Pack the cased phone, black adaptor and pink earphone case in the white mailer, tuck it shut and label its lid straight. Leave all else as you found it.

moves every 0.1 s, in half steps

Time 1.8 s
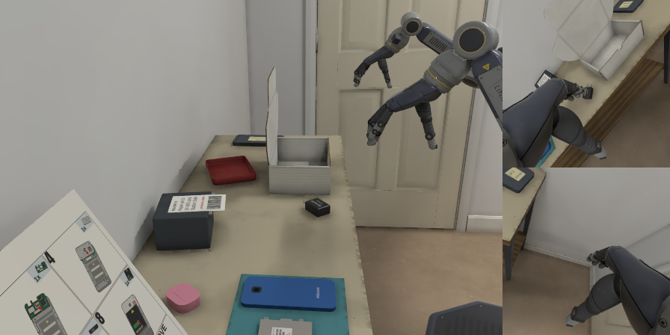C522 R600588663500600500411500545096t515488623i521606624m504606625r487607622l472604602e689580656 L570580480500600500589500455096t515512623i521394624m504394625r487393622l472396602e620589428

R501498499 L501500499
hold
Ri501500500r500489501l500498501 L503498500
R503500500i502500500m501500500r500458494l502476507 L503498500
Ri502500500m502500500r502437467l506446496
Rr503451448l507440468
Rl505463455
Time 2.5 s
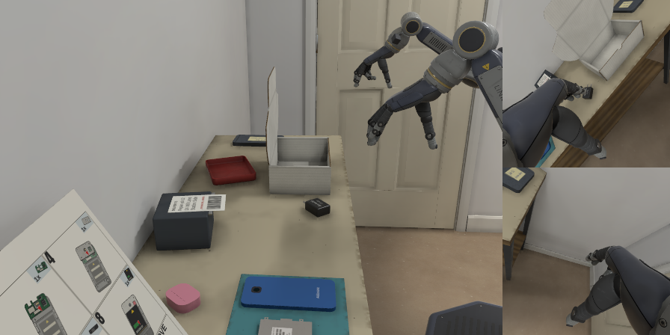C522 R600589663500600500411500545096t515488623i523605624m506606625r489542589l477548596e689580656 L570580480500600500589500455096t515512623i521394624m504394625r487393622l472396602e620589428

Rl501490466
Rl500500486
Rr500500498l500502495
Rr500501496l500501497 L501500499
L501504493500498500500
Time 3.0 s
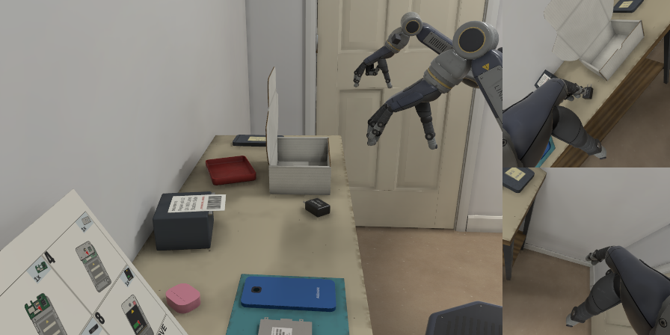C522 R600589663500600500411500545096t515488623i523606624m506606625r490540569l478539561e689580656 L570580480500600500589500455096t515512623i521394624m504394625r487393622l472396602e620589428

Rr500500498 L501512484501496499500
Rr500500499 L503520477500492497500
L503528469501490496500
L504536459501486496500e547528504
L507544453503484494500e555532507
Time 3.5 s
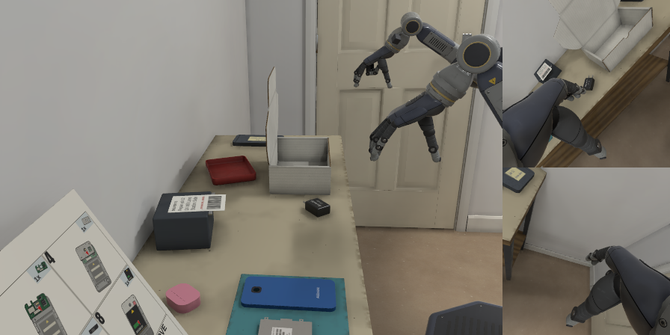C522 R600589663500600500411500545096t515488623i523606624m506606625r490540566l478539560e689580656 L570585474503600501592498461096t515512623i521394624m504394625r487393622l472396602e628595429

L512552449501482493500e559538514
L517558446501482493500e565542523
L523564444504480493500e569546533
L530570445504478493500e569550541
L534576449504478493500e568550551
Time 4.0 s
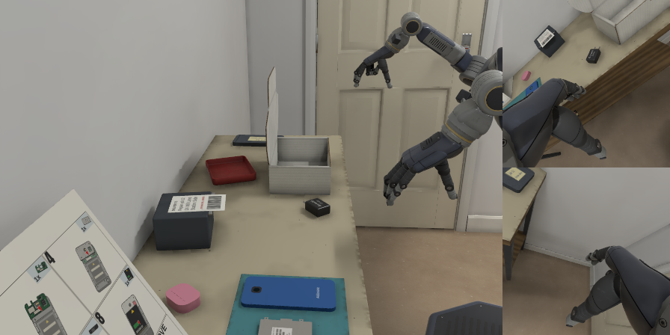C522 R600589663500600500411500545096t515488623i523606624m506606625r490540566l478539560e689580656 L575601459509599506597492478096t515512623i521394624m504394625r487393622l472396602e646607437

L537578455504480493500e565548563
L538578462506480494500
L538578470504480496500
L537576478504482496500
L531570486504484499500
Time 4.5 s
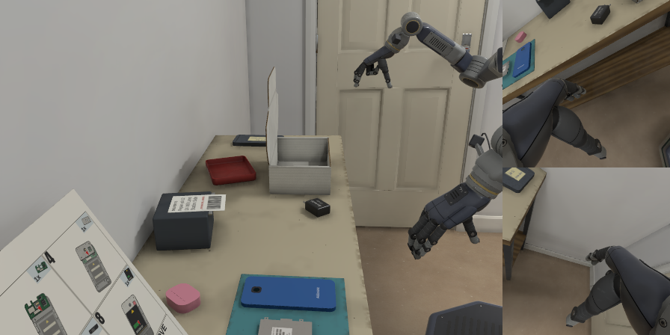C522 R600589663500600500411500545096t515488623i523606624m506606625r490540566l478539560e689580656 L586625449513598514599487498096t515512623i521394624m504394625r487393622l472396602e660621458

L523564492504484501500
L516556496503486503500
L507546496500488506500
L499538496499488507500
L490528493496488507500
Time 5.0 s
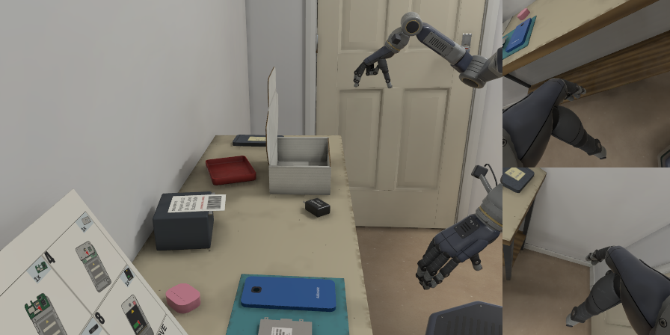C522 R600589663500600500411500545096t515488623i523606624m506606625r490540566l478539560e689580656 L588640448506598517599492511096t515512623i521394624m504394625r487393622l472396602e657629484

L483518489494490508500
L477508483493490510500e440508553
L477502477490490510500e430504549
L476494473489492508500e435500536
L478488466487492507500e439496521
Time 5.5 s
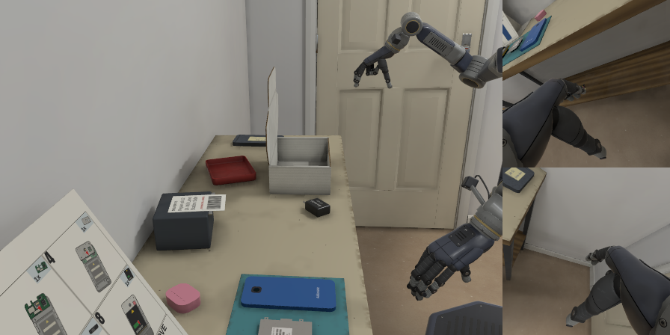C522 R600589663500600500411500545096t515488623i523606624m506606625r490540566l478539560e689580656 L583643444497599511598500520096t515512623i521394624m504394625r487393622l472396602e641630497

L479482462486492508500e442496512
L482482465489492508500e449496508
L487482467489494506500
L492482469490494504500
L493484473492496503500
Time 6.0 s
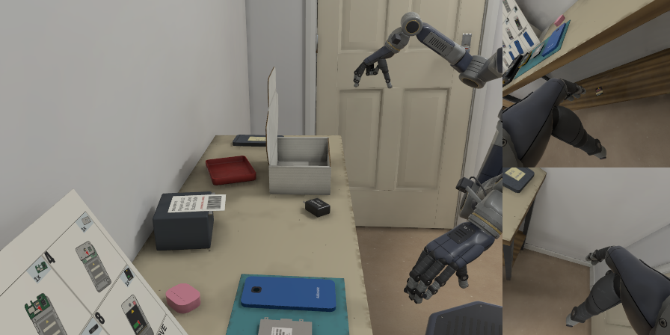C522 R600589663500600500411500545096t515488623i523606624m506606625r490540566l478539560e689580656 L577637433490600498596510526096t515512623i521394624m504394625r487393622l472396602e627629499

L494488480494496503500
L499492487496498501500
hold
hold
hold
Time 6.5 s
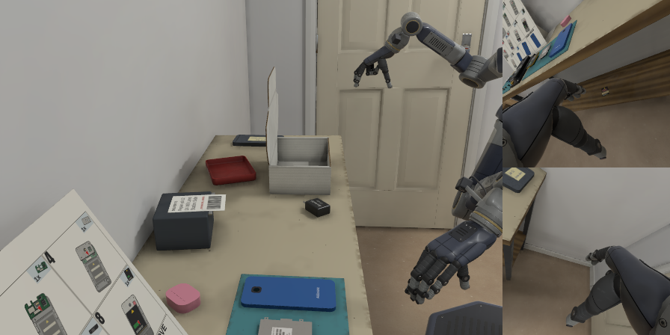C522 R600589663500600500411500545096t515488623i523606624m506606625r490540566l478539560e689580656 L576636430490599495596511527096t515512623i521394624m504394625r487393622l472396602e624628498

B504498505
B515494517
B528488532
B540483545
B548481554
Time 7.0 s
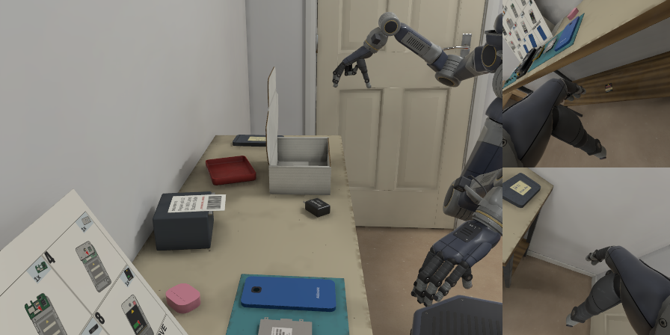C522 R576588664500600500406500535096t515488623i523606624m506606625r490540566l478539560e670580665 L578636430490599494592512538096t515512623i521394624m504394625r487393622l472396602e619628502

B553480558
B553479559
B549481556
B542484548
B532487536
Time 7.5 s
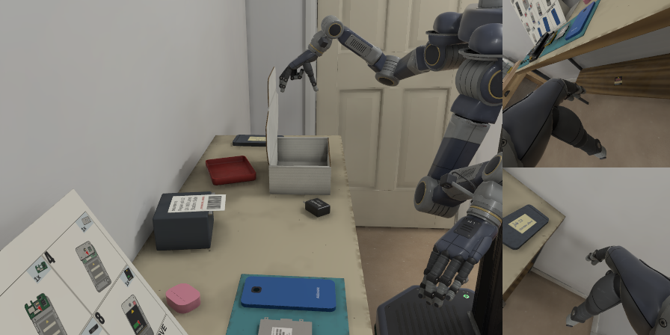C522 R530589660501600500401501516096t515488623i523606624m506606625r490540566l478539560e621580679 L580636431492599492582511555096t515512623i521394624m504394625r487393622l472396602e606628510

B519492522
hold
hold
hold
hold
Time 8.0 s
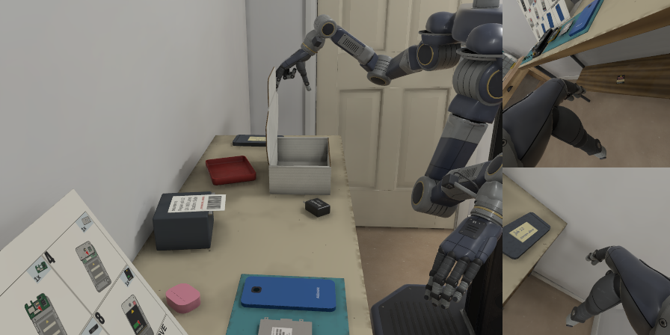C522 R527588658500600500401500513096t515488623i523606624m506606625r490540566l478539560e612580681 L582636430492599492581512558096t515512623i521394624m504394625r487393622l472396602e603628511

hold
hold
hold
hold
hold
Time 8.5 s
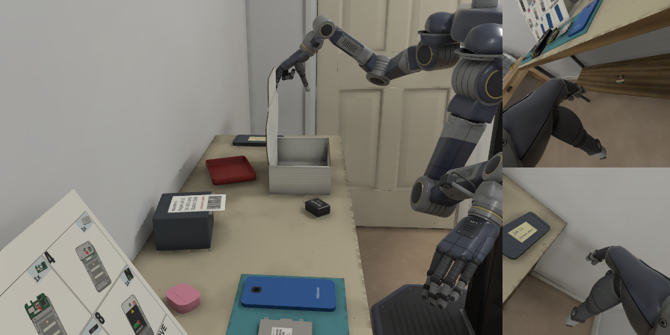C522 R526589658500600500401500513096t515488623i523606624m506606625r490540566l478539560e612580681 L581636430492599492581511557096t515512623i521394624m504394625r487393622l472396602e603628511

hold
R477492483500486500500 L483474514503510497500
R453486464500470500500 L465448527504522496500
R442482456500464500500 L456434532506528494500
R445482456500464500500 L455434534506528494500
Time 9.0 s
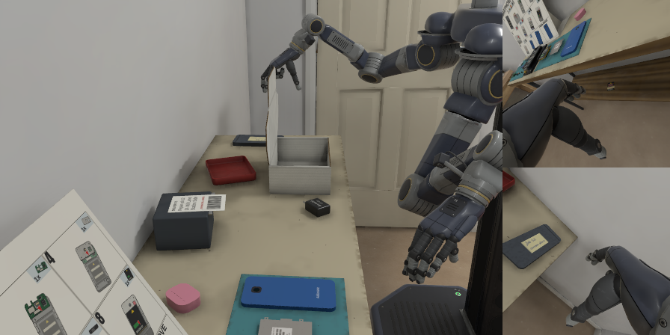C522 R516586651501600500400501492096t515488623i523606624m506606625r490540566l478539560e604577679 L573625437494600496590507544096t515512623i521394624m504394625r487393622l472396602e593625505

R465486467500474500500 L467450524506520497500
R482490482499484501500 L482470515504512499500
R490494487499490501500 L486478511501508499500e496496487
R489494489500490500500 L487478507500508500500e524508479
R487494487501490501500 L486478506500508500500e560522464
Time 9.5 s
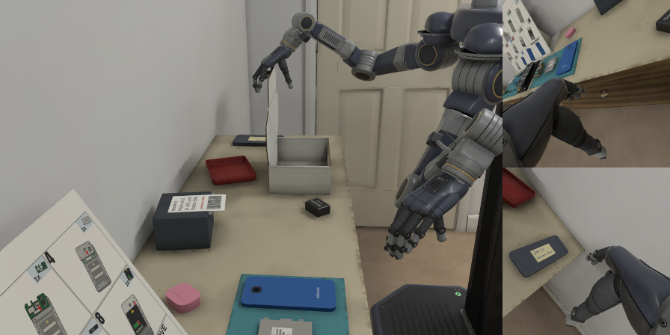C522 R510584646501600500403501477096t515488623i523606624m506606625r490540566l478539560e597573675 L567616440496600498594505534096t515512623i521394624m504394625r487393622l472396602e589622498

R487494487501490501500 L484484510503508500500e574524458
R490496487500490500500 L486486514503508500500e562516461
R486494483497486500500 L480478517503510500500e553504456
R480494480499482501500 L470470521501514499500e546496446
R477492477500480500500 L466468522500516500500e538488442
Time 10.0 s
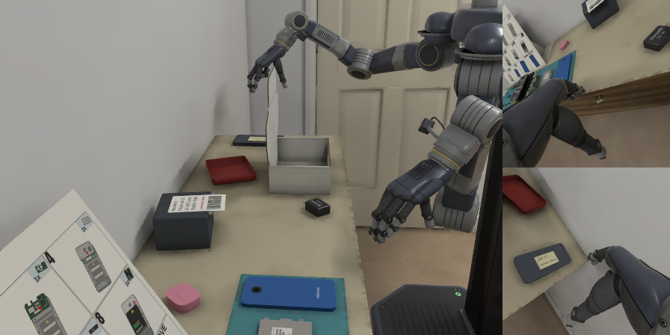C522 R505583642501600500407501464096t515488623i523606624m506606625r490540566l478539560e592571673 L561610445497600500597503524096t515512623i521394624m504394625r487393622l472396602e605624485

R477492474500478500500 L463466525500518500500e524482442
R475490466500470500500 L450458529500522500500e502472442
R473492462500464500500 L436452535500524500500e482464442
R478496460500462500500 L426454539499524501500e479460442
R483500460499462499500 L423458539499524504500e483456443
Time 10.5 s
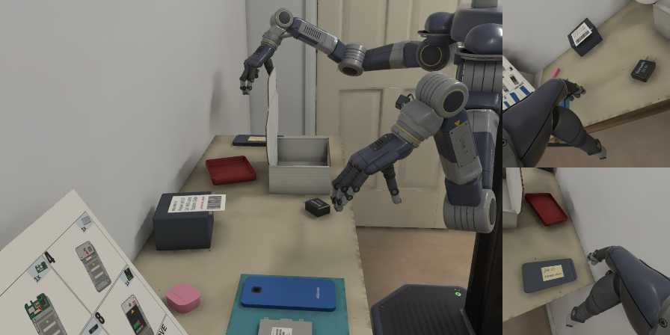C522 R498581632502600500422502437096t515488623i523606624m506606625r490540566l478539560e583567665 L544599454498600499600502503096t515512623i521394624m504394625r487393622l472396602e605616468

R489506463497462500500 L425460538497526506500e485450442
R490512467499462501500 L423460536499526504500e485442442
R493520470499462501500 L422462535501526504500e471442453
R494526472499462501500 L421462534501526504500e452448474
R499536476500462503500 L418462534500526506500e439452490
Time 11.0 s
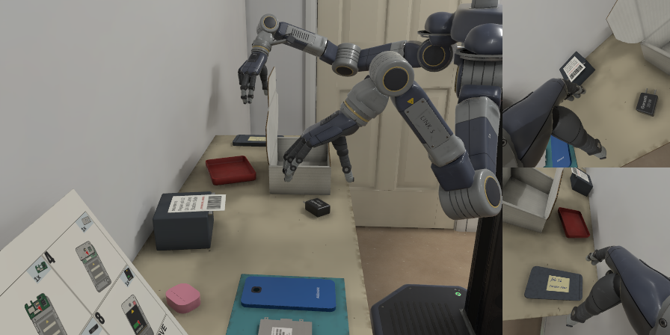C522 R495587623502600499450500413096t515488623i523606624m506606625r490540566l478539560e575565657 L522589463495600500598504479096t515512623i521394624m504394625r487393622l472396602e598600455

R502542479500462503500 L418462534503526506500
R503552480499462501500 L421464534503526506500
R503560483499466501500 L423464531501526504500
R504566487500474503500 L431468527503524503500
R503562492500482503500 L445474524503518503500
